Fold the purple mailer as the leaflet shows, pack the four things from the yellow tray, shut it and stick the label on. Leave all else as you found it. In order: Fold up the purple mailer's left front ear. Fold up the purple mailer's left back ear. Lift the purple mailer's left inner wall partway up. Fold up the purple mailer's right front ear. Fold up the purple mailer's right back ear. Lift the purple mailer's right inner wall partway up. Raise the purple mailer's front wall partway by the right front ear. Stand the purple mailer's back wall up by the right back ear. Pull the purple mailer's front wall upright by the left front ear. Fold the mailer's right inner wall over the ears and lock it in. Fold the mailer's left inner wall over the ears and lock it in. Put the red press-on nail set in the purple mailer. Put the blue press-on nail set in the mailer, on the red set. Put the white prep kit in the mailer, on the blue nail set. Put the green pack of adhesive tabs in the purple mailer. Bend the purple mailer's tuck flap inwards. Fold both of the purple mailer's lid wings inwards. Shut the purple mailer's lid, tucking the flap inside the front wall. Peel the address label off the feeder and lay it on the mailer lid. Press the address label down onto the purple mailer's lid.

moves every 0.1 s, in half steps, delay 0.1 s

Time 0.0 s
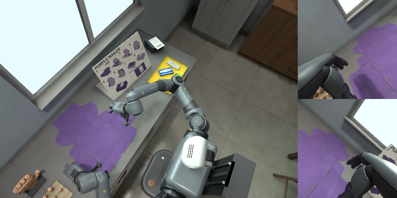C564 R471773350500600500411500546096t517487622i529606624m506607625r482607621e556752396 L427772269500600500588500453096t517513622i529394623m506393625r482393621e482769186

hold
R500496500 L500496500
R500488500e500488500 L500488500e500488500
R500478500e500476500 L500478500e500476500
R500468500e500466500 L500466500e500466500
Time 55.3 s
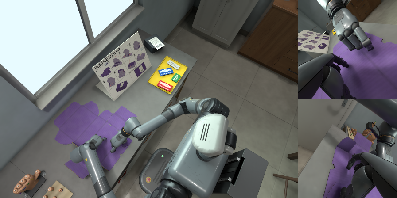C564 R470805308490599492421487440031t517513609i527579611m506544575r487540567e573760365 L439805312492599509445504416066t517511622i528401626m506456575r487460567e480751220

R497502503
R501484511500502500500
R504462518
R513456530
R521454539501500498500
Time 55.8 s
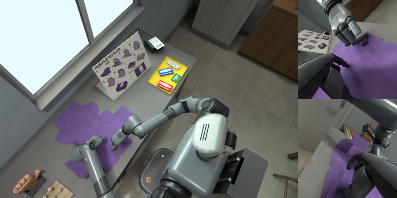C564 R472798312489599492421487440032t517513610i527579611m506544575r487540567e576759368 L439805312492599509445504416066t517511622i528401626m506456575r487460567e480751220

R525442551 Lt505496501
R525432563
R515448585
R499474603e525464544
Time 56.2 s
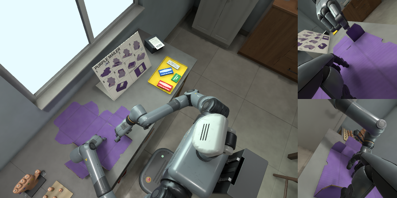C564 R478785326490599493421488440032t517513610i527579611m506544575r487540567e582752378 L439805312492599510445504416066t517511622i528402626m506456575r487460567e480751220

R482494610
R468510607
R446526596
R426536581
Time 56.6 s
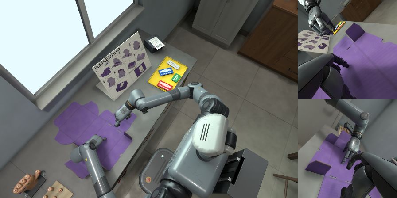C564 R472787348491599493421488440032t517513610i527579611m506544575r487540567e581746384 L439805312492599510445504416066t517511622i528402626m506456575r487460567e480751220

R415542568
R413548563
R414552561500502500500
R422556556
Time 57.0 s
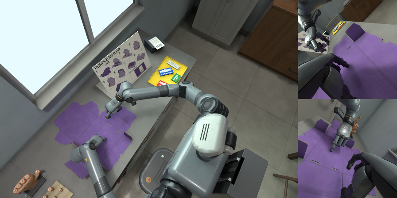C564 R454796362491599492421488440032t517513610i527579611m506544575r487540567e564744382 L439805312492599510445504416066t517511622i528402626m506456575r487460567e480751220

R450560536
R477558513
R492538504
hold
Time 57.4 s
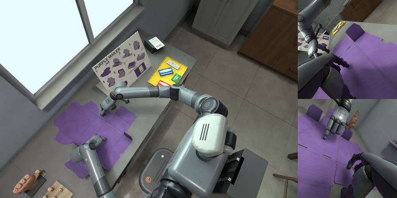C564 R448806367491599492421488441032t517513610i527579611m506544575r487540567e555744377 L439805312492599509445504416066t517511622i528402626m506456575r487460567e480751220

L503534492
R496504501500500500500
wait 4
R496506501
R493508502
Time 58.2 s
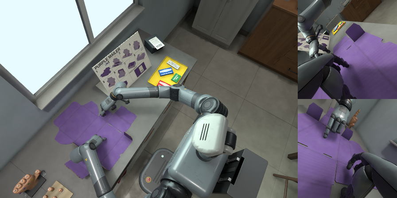C564 R448806367490599492421488441032t517513610i527579611m506544575r487540567e555744377 L439805312492599510446504416066t517511622i528402626m506456575r487460567e480751220

hold
hold
R496502501
hold
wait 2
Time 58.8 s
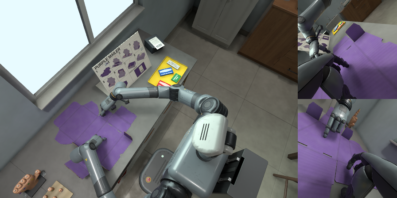C564 R447807367490599492421488441032t517513610i527579611m506544575r487540567e555744377 L439805312492599510446504416066t517511622i528402626m506456575r487460567e480751220

hold
hold
Lt504496501
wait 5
R496506501
R495512496500498500500
R494516494 Lt505496501
R494512494
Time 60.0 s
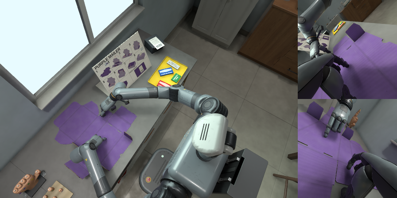C564 R447808366490599492421487440031t517513609i527579611m506544575r487540567e554744376 L439805312492599510446504416066t517511622i528402626m506456575r487460567e481751220

R492510493
R491508490 L502534494
R489508490t501499501
R489508490
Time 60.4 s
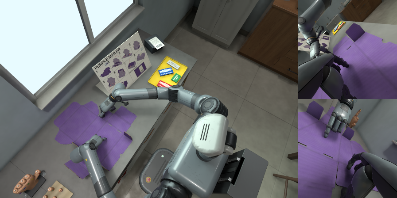C564 R446808365490599493421488440031t517513609i527579611m506544575r487540567e553744375 L439805312492599510446504416066t517511622i528402626m506456575r487460567e480751220

R491508490
R492508493
R492508491
hold
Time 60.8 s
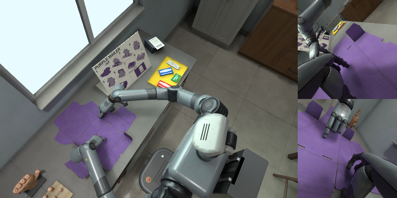C564 R445808364490599493421488440033t517512610i527579611m506544575r487540567e552744375 L439805313492599510446504416066t517511622i528402626m506456575r487460567e480751220

R492510493 L501534492
R492510493t502502500
hold
Rt502503500
R492508491
R493504489t502504500
R494498487
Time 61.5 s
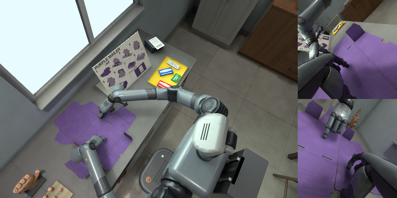C564 R445808363490599493421488440034t516511611i527579611m506544575r487540567e552744375 L439805312492599510446504416066t517511622i528402626m506456575r487460567e480751220

R492488487t502505499
R489476483t503506498
R484468480
R481468475t504507497
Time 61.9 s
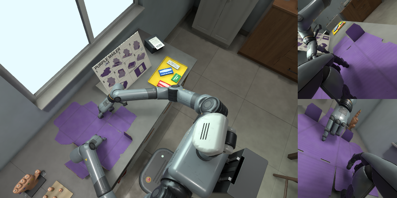C564 R444803362490599493421488440034t515511611i527579611m506544575r487540567e552743376 L439805312493599510446504416066t518511622i528403626m506456575r487460567e480751220

R482470473
R483476475t504506497 Lt502496500
R484484480t504505498
R487494487t504504499 L501536496i499508501
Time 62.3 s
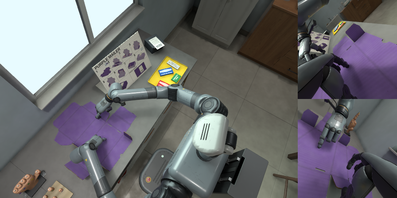C564 R442796358490599493421488439030t517515608i527579611m506544575r487540567e551742376 L439805312492599509446504416066t519512621i528403626m506456575r487460567e481751220

R494504494t504502500 Lt501494501
Rt503501501 Lt501494502
R497510497t503501502
Rt502500502 Lt501494502i499509502
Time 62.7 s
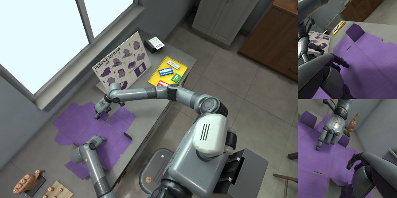C564 R441795358490599493421488439029t518515608i527579611m506544575r487540567e551742376 L440805312493599510446504416066t518513621i528403626m506456575r487460567e481751220

Rt502500502 Lt500493502
Lt500494501
Rt502501502
R497514501498500499500 Li499507501
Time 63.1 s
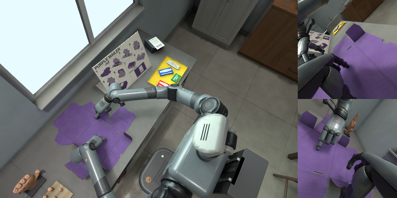C564 R441795358490599493421488440032t518513609i527579611m506544575r487540567e551742376 L439805312493599510446504416066t518512622i528403626m506456575r487460567e481751220

R501520509t501501501
R507528517496498499500 Lt499495501i499507501
R512530525 Li499507501
R514534528
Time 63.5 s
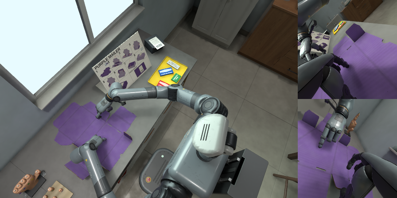C564 R444799361490599491422487439032t519513610i527579611m506544575r487540567e552742377 L439805312493599509447504416066t518512622i528403626m506456575r487460567e481751220

R512540525t500501500
R507540517t499500499 L501534496
R499536508t498499499 Lt499495501
R491526497
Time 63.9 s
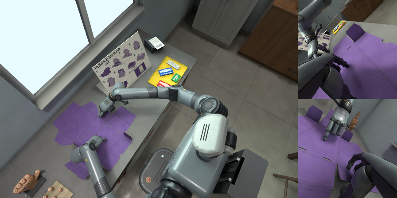C564 R446806364490599491422487439031t518514610i527579611m506544575r487540567e553744376 L439805312493599509447504415066t518511622i528403626m506456575r487460567e481751220

R486514487t499499500
R483504482
R484496486 Lt498495500
R485486489
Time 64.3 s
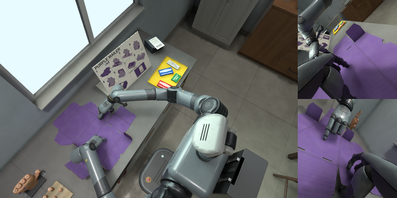C564 R443807361490599491422487439032t517513610i527579611m506544575r487540567e551744374 L439805312493599509447504415065t517511622i528403626m506456575r487460567e481751220

R486470487 Li499508501
R484460484 Lt498494501
R477458475
R469462466 Li499509502
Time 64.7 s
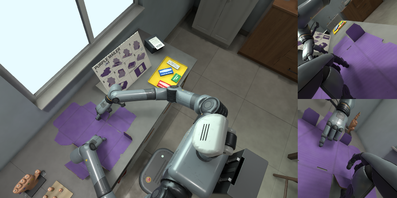C564 R441798357490599491422487439032t517513610i527579611m506544575r487540567e550742375 L440805312493599509447504415066t517512621i528402625m506456575r487460567e481751220

R462474456 Li499509502
R460488450
R460504450
R463518454
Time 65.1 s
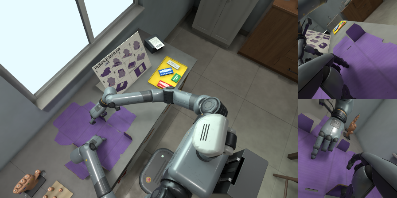C564 R433795346490599491422487439032t517513610i527579611m506544575r487540567e543741370 L440805312493599509447504415065t517511622i528403626m506456575r487460567e481751220

R467528461
R472534469 Li499508501
R479540476t501501500
R484542484
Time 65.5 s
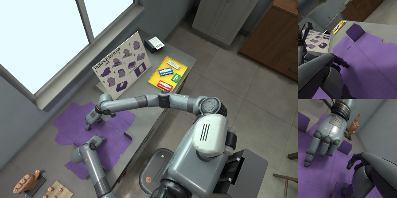C564 R428801339491599491422487439032t517513610i527579611m506544575r487540567e537740362 L440805312493599509447504415065t517511622i528403626m506456575r487460567e481751220

R488536492
R492526497
R496514501
hold
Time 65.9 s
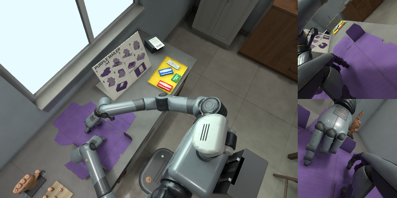C564 R427805337490599491422487439031t518513610i527579611m506544575r487540567e535740359 L440805312493599509447504415064t516510622i528403626m506456575r487460567e481751220

Rt499500500 Lt500496501i499509502
hold
hold
R497492508 Li499508501
R501472515503500499500 Li499507501
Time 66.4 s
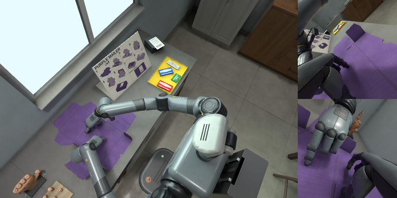C564 R428804337490599491422487439031t517514609i527579611m506544575r487540567e535740360 L440805312493599510447504415064t516511622i528404626m506456575r487460567e481751220

R508460526 Li499506501
R516458535e527496545
R526448547e536494555
R540432558498496499500 Li500506501
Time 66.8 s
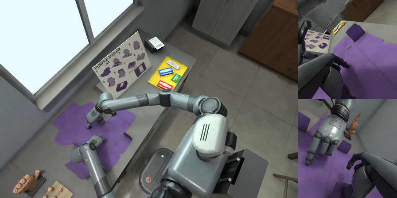C564 R432794344490599493422488439031t517513610i527579611m506544575r487540567e542740370 L440805312493599509447504415064t517510622i528403626m506456575r487460567e481751220

R561440563498488499500 Lt501496501i500505501
R582466562499476497500
R598490561499470497500
R603502558499468497500 Li500504500
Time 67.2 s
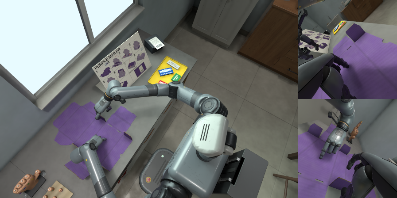C564 R450784357491599492431488428031t517513610i527579611m506544575r487540567e556739382 L440805312493599509447504416064t517510622i528403626m506456575r487460567e481751220

R603520552497476497500
R599540544494492494500 Li500503500
R591562537492508491500
R581582528491518489500 Li500505501
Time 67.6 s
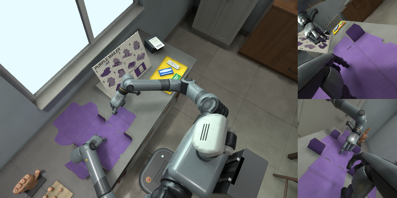C564 R472791367495599488436488424031t517513610i527579611m506544575r487540567e575742387 L440805312493599509447504416064t517510622i528403625m506456575r487460567e481751220

R557584517492518491500
R525574508 Li499506501
R502550505499502497500 Li499507501
R495524502 Li499507502
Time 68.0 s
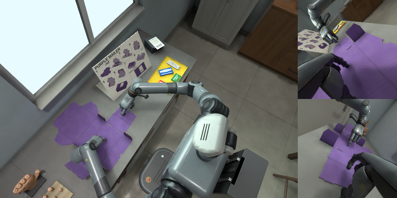C564 R480806369497599485430487430031t517513610i527579611m506544575r487540567e582746385 L440805312493599509447504416064t517511622i528403625m506456575r487460567e481751220

Li499508502
hold
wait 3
Li499507501
Li499506501
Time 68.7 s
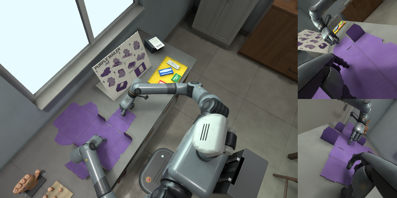C564 R480806369498599485430488430031t517513610i527579611m506544575r487540567e582746385 L440805312493599510446504416064t517511622i528404626m506456575r487460567e481751220

hold
hold
hold
Lt501496501i499505501
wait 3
Li500504500
hold
Li500503500
Li500504501
hold
R495506502 Li500505501
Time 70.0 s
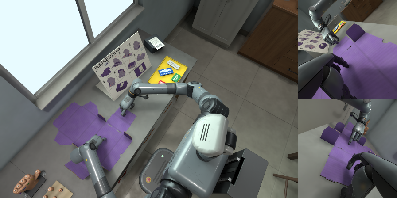C564 R480806369498599485430488430031t517513610i527579611m506544575r487540567e582746385 L440805312493599509446504416064t517511622i528403626m506456575r487460567e481751220

R494514500 Lt502496500i500506501
R491520497
R489516494
R489510494 Li499507501
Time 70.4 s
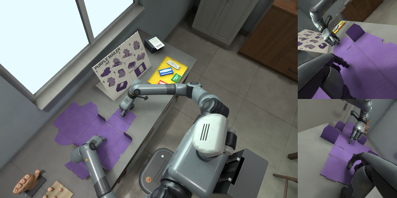C564 R479808368498599485430488430031t517514609i527579611m506544575r487540567e581747384 L439805312492599509446504416065t517511621i528403626m506456575r487460567e481751220

R490510492 Li499508502
R489508490t500499501
R489508488 Li499509502
R491508490
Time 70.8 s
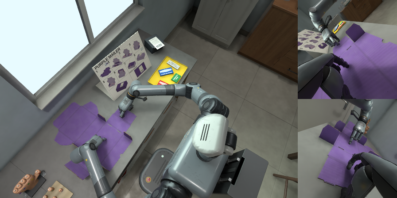C564 R478808366498599486430488430032t517513609i527579611m506544575r487540567e579747383 L439805312492599509446504416064t517511621i528403626m506456575r487460567e481751220

R492508493 Li499508501
R492508493
Li499507501
Lt501496501
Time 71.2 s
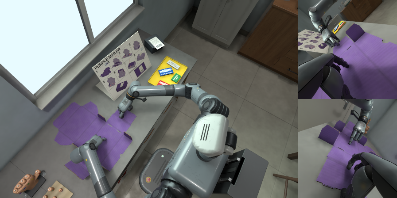C564 R477808366498599486430488430033t517512610i527579611m506544575r487540567e579747383 L440805312493599510446504416065t517511621i528403626m506456575r487460567e481751220

Rt501501500
Rt501502500 L499534496
hold
R492508493
R491510489
R491506489
R493500489t500503500
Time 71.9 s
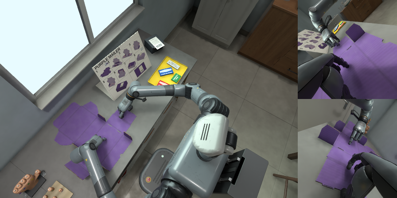C564 R477808366498599486430489430034t517511610i527579611m506544575r487540567e579747383 L440805312493599509446504416065t517511622i528403626m506456575r487460567e481751220

R491492489t501504500
R489484488 L500534494
R486476485t502505498
R484472480t503506498
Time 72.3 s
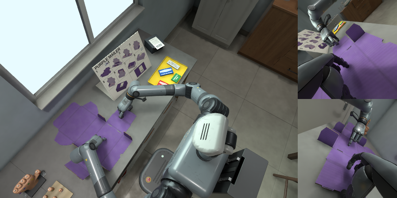C564 R477805365498599486430488430035t516509611i527579611m506544575r487540567e579746384 L440805312493599509446504416065t517511622i528403626m506456575r487460567e481751220

R481468476t503507497
R478466471t503508497
R477470469t503509496
R479478470t502510496
